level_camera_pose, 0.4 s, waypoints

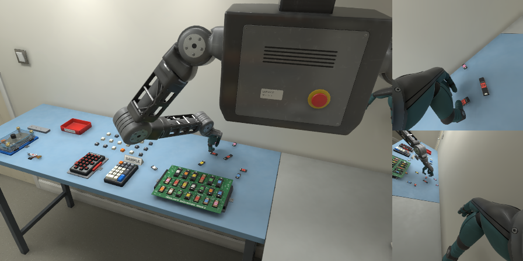R 693 496 941, 1 100 1, -60 0 80, 96, tips 15 -12 123, 21 106 124, 4 106 125, -13 107 122. L 96 771 1102, 0 100 0, -46 0 -89, 13, tips 17 -28 107, 18 -66 108, 7 -44 74, -10 -41 66. Base. Camera 803, 1 52 85, 100 -1 0
R673624485501600501440500580096t500500500i500500500m500500500r500500500 L524693526500600500454500411013t500500500i500500500m500500500r500500500 B500500500

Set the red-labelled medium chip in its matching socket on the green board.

L524702526500600500453500412012t500499500
